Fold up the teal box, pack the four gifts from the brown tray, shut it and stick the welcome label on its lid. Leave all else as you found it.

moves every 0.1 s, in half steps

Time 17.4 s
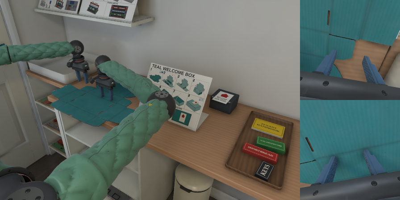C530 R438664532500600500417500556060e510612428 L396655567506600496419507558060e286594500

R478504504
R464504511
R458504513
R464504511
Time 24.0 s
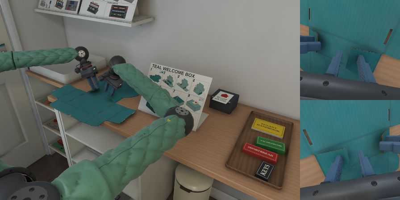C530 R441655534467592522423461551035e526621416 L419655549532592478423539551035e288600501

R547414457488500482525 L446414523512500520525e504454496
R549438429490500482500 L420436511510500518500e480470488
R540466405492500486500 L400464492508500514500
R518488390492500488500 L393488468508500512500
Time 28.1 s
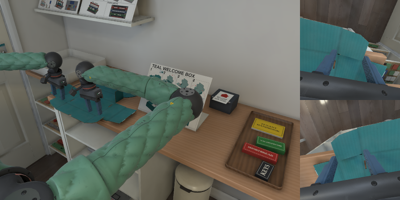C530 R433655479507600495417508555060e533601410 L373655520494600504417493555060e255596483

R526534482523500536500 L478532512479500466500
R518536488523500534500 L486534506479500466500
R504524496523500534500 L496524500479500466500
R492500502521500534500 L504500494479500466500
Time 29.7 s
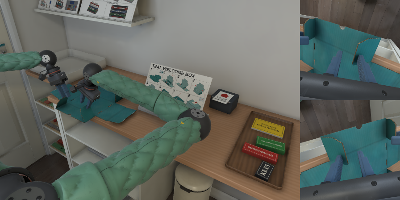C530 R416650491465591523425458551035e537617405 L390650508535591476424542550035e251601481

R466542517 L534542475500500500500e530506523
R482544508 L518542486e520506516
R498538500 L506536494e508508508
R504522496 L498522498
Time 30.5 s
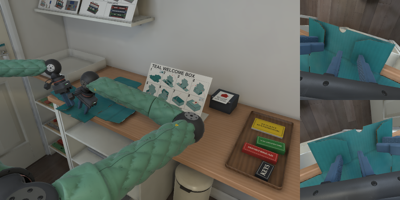C530 R412660493465591523425458550035e534623408 L394660506535590476425543550035e253602483

R508466492498500494500 L492466502504500506500
R518434488494500490510 L484434508508500512510
R534412475490500484500 L468412519510500516500
R547414467490500482500 L454416525510500518500
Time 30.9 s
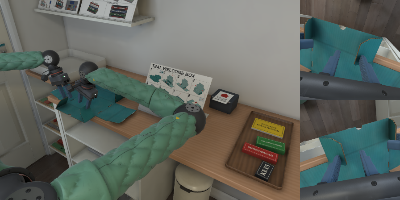C530 R417648490472594519422467552045e535614408 L389648509528594481421534552045e253599482

R536426475494500488500 L464428519508500512500e502476498
R516448496496500494540 L486446510506506506540e508478504
R511472536490500486540 L488468520510530502540
R515494574486500476534 L479488536516558500540
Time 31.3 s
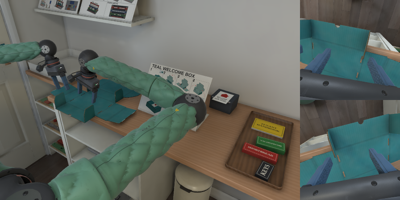C530 R422639493481597513419477554085e534604409 L384638513522596485429527565085e253595481

R515516592482500472500 L473494544522574500525
R513532588482500472500 L475496540524576500500e514498510
R513546580486500476500 L480492530524576500500
R513554572492500484500 L484488526524576500500
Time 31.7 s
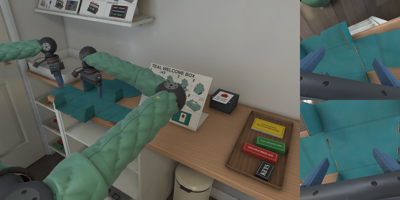C530 R424647511498600500417498555100e518599422 L380638522517598490474515595110e253595482

R511572552498500492500 L484494514524576500500
R507582534 L488498500524578500500
R502568514 L492506478524576500500e492506494
R500546504 L499510460524576500500e494504494
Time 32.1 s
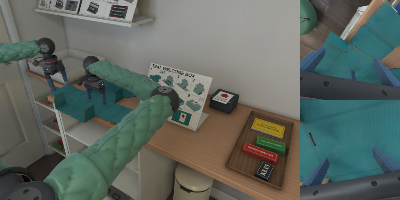C530 R426661518500600499417500555100e513606426 L377639521514599498528498596110e252597481

R500524498 L503518452520564500500
R500518496 L501528456516550500500
R500520498 L500540472508528500500
R500524498 L500548488
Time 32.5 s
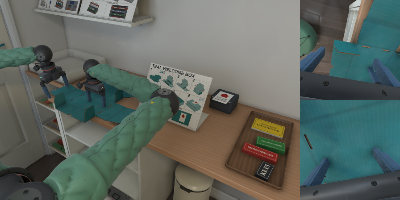C530 R426664517500600500417500555100e513608426 L377646514515599503555489583110e248599479

R502524498 L502554498
L504554502
L506544506
L506532510e512506510
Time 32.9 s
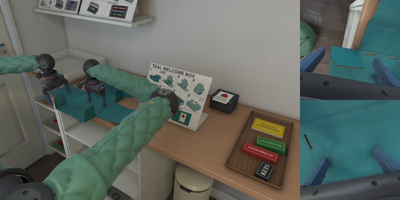C530 R426664517500600500417500555100e513609426 L378657515515599503555490583110e249602479

L504514506e512496508
Le506496504
L502496498
hold
hold
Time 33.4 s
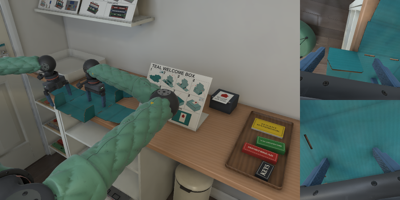C530 R426664517500600500417500555100e513609426 L378658516515599503555490583110e249602480

hold
L508484508
L514472518
R502524498 L516462524
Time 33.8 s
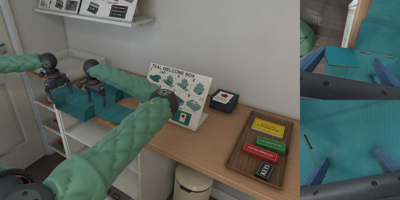C530 R426664518500600500417500555100e513609426 L380655518515599502555490583110e251601481

L516458526500500502500
L521458532
L525466536500500500500
L527474540500500500500
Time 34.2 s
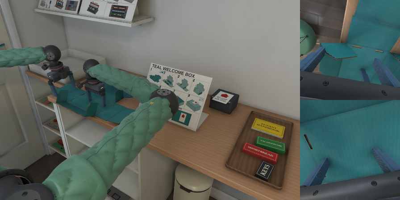C530 R426664518500600500417500556099e513609426 L384647524513599501555492583110e256598484

L529480544500500500500
L531488548
L531496546
L531506546502500498500e542492525
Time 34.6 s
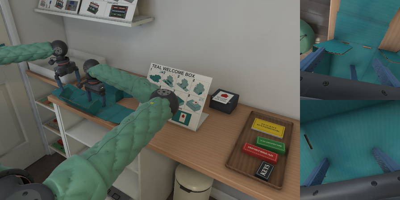C530 R426664518500600500417500556099e513609426 L390644533512599499556494583110e264596489

L531512543e538498523
L527516540e536502521
R500516498 L523516534
R500474498 L512512522504498500500
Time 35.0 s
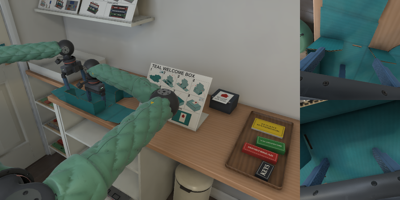C530 R426664518500600500417500556100e513608426 L395646540512599498555495583110e271595493

R500426496500498500510
R492384484
R481380466 L498500494
R457410445
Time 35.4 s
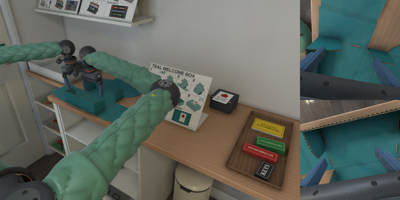C530 R423644514500600500417500555109e513599425 L395646541512599499555494583110e272595493

R437448431e484474506
R429484431e478490512
R441508447 L502504498502500498500
R463520467
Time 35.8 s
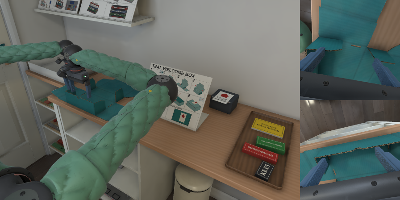C530 R410642502500600500417500555109e511594426 L395646541512599499555494583110e272595493

R488522486
R500518496
R502518498
R502522498
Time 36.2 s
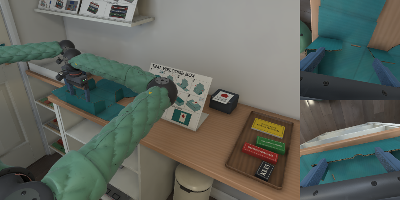C530 R409646502500600500417500555109e511597427 L395646541512599499555494583110e272595493

R502526498
R500526498
R502526498
hold
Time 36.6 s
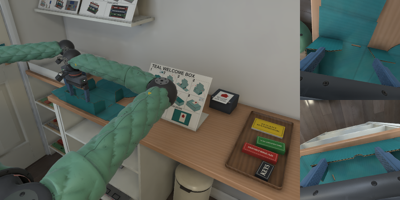C530 R409646502500600501417500555109e510597427 L395646541512599500555494583110e272595493

hold
L502484502
L506464510
L527466540496500502500
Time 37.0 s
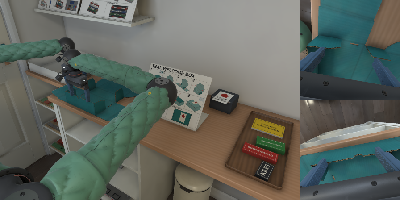C530 R409646502500600501417500555109e510597427 L396642542512599499555494583110e273594494

L547488569490502506500e593488542
L559510585486502510500
L553524579488502510500
L531552547488500508500
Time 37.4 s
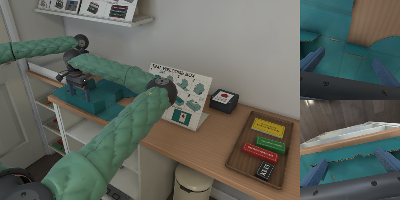C530 R409646502500600500417500555109e510597427 L407646559506599490556505582110e292593501

L508576514490500508500e546530519
L494566494494500506500
L494540486
L490504482500500500500
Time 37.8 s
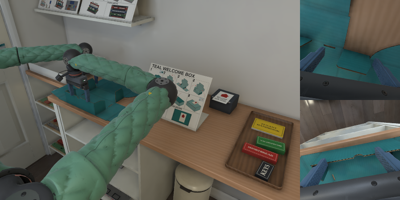C530 R409646502500600501417500555109e510597427 L407658558502599486556511582110e295597503

L486480476
L484462472
L484458470500500500490
L481462470
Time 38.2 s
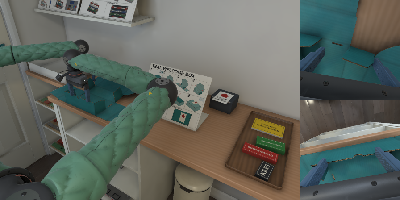C530 R409646502500600501416500554109e510597427 L404650554504599487556509582110e290595501

L481466468e488490494
L477476462e482494492
L475478458496500502487e478496490
L475488458
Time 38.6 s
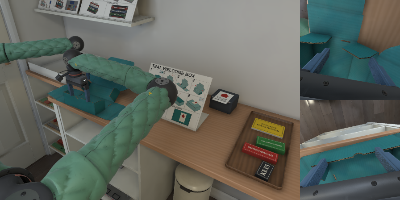C530 R409646502500600500416500554109e510597427 L399644547504599487556509582090e284593499

L475502458496500502500
L473510456
L471518456496500502500
L475524462504500498500
